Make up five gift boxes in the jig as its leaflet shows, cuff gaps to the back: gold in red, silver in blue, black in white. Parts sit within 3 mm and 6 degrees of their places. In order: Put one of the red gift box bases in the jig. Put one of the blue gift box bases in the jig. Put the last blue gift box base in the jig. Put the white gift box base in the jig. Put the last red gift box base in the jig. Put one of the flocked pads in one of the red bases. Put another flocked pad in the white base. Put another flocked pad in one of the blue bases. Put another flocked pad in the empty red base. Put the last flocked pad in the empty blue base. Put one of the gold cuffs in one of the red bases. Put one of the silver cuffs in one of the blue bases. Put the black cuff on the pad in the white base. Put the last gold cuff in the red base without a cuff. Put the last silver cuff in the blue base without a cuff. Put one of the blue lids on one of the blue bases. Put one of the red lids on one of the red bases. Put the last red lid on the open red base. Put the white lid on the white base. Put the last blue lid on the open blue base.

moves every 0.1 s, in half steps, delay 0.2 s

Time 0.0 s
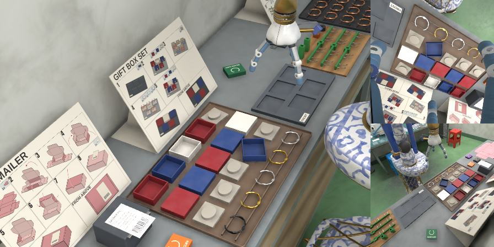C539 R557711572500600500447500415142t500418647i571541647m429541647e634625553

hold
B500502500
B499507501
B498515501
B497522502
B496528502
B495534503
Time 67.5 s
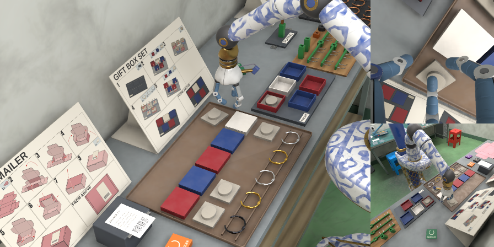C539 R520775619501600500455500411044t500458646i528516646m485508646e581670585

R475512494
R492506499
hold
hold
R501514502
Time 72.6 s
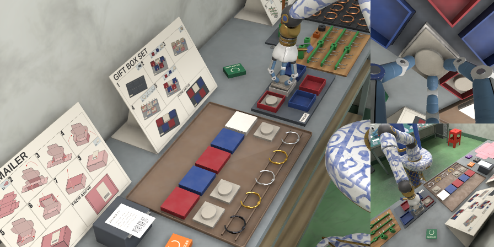C539 R572777652489599499470496405037t500462646i524514646m488507646e619664602

R496510498503500490500
R496510498502500493500
R497512500502500496500
R497512500500500497500
R497512500
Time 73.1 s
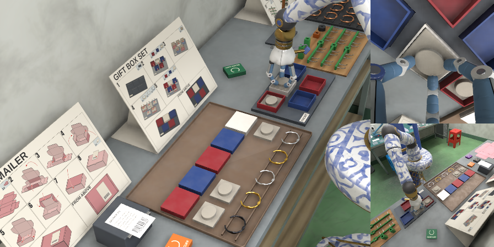C539 R571780652497600501470500405037t500462646i524515646m489508646e613666601

R500510500
R500508500
hold
hold
hold
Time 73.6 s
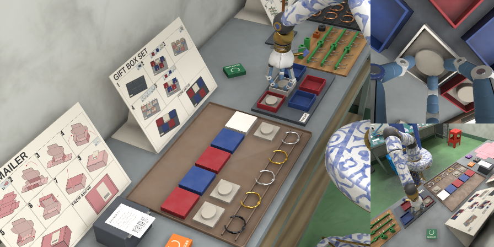C539 R571783652498600501470500405037t500463646i524515646m489508646e612668602

Rt500495500i503502500m498501500
Rt500494500
Rt500494500i502501499
Rt500497500i502501500m498501500
Rt500501500m498501500
Ri501500501
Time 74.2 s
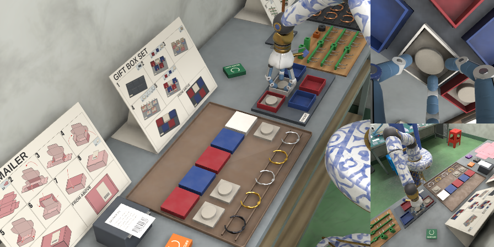C539 R571783652498600501470500405043t500457646i526516646m487508646e612668602

Rm499500500
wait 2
R500484500
R498468494
R488460471
R473464445
R458476414
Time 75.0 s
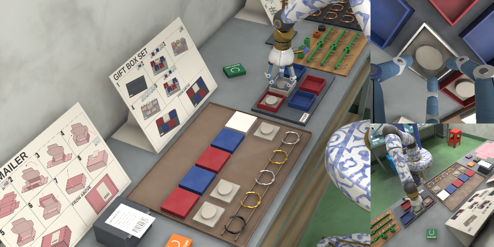C539 R571779651498600501470501405045t500458646i528516647m485509646e612666601

R447488390
R442494381
R441498379
R441500379
R443500378
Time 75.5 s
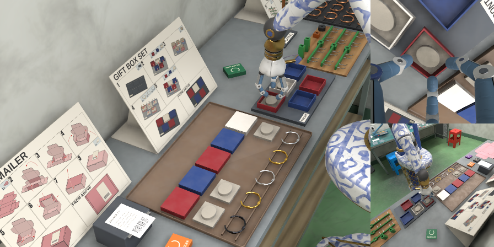C539 R558774625498600502470501405045t500458646i528516647m485509646e606654590

R444500380
R441500379
R441500379
R441500379e450494440
R442498381e451498439
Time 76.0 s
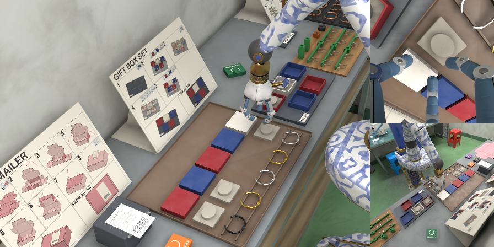C539 R543774593499600501470501405045t500458646i528516647m485509646e594648576

R441498379e454502439
R441500379e455506441
R441500379497500500500e456510443
R441500379
R441500379
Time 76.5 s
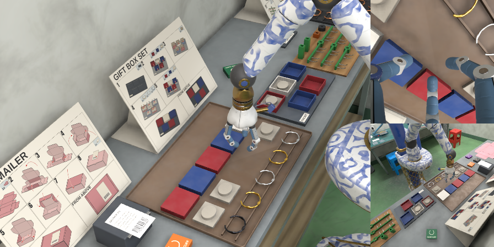C539 R527774561499600501470501405045t500458646i528516647m485509646e581648559

R442504381
R447508390
R460516417
R476522448
R487516477
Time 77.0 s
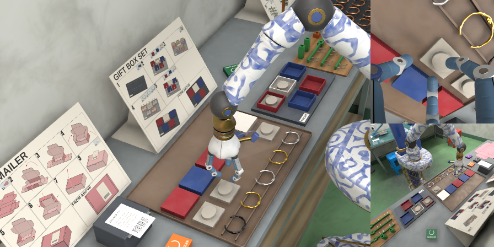C539 R513776530500600500470500405045t500458646i528516647m485509646e570653544

hold
hold
hold
R502512499
R500526497
